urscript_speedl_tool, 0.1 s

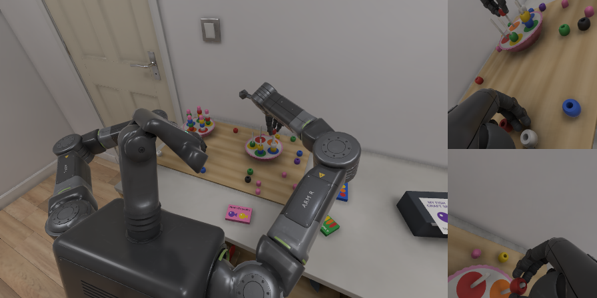R 165 533 746, 0 100 0, 66 0 75, 19, tips 15 29 125, 24 62 125, 6 64 125, -10 40 65, -21 39 59. L -159 613 700, 0 100 0, -91 0 -42, 29, tips 15 -24 124, 24 -68 125, 6 -69 125, -9 -40 65, -21 -39 60. Base. Camera 1403, -4 64 77, 100 7 0

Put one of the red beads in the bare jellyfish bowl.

speedl(in_tool([0.000, -0.001, 0.134, 0.00, 0.00, 0.00]), a=5) # right
rq_move(210) # right
set_thumb([0.000, 0.000, 0.000]) # right
set_index([0.000, 0.000, 0.000]) # right
set_middle([0.000, 0.000, 0.000]) # right
set_ring([0.000, 0.000, 0.000]) # right
set_little([0.000, 0.000, 0.000]) # right
speedl(in_tool([-0.003, -0.001, 0.007, 0.00, 0.00, 0.00]), a=5) # left
rq_move(178) # left
set_thumb([0.000, 0.000, 0.000]) # left
set_index([0.000, 0.000, 0.000]) # left
set_middle([0.000, 0.000, 0.000]) # left
set_ring([0.000, 0.000, 0.000]) # left
set_little([0.000, 0.000, 0.000]) # left
set_base([0.000, 0.000, 0.00])
